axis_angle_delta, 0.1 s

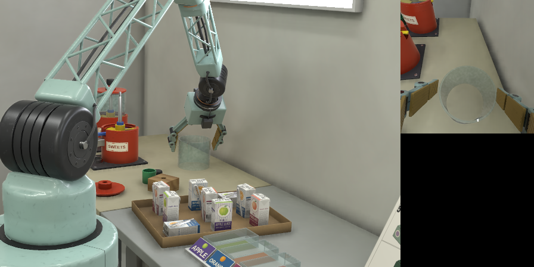R 1046 189 75, 47 40 -79, 65 -76 0, 140. Base. Camera -869 -736 625, 88 41 -23, 43 -90 3

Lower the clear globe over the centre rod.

position: 0.0 0.0 0.0; rotation: -0.22 -0.64 -0.74 0.1; gripper: 10.0
base: 0.0 0.0 0.0
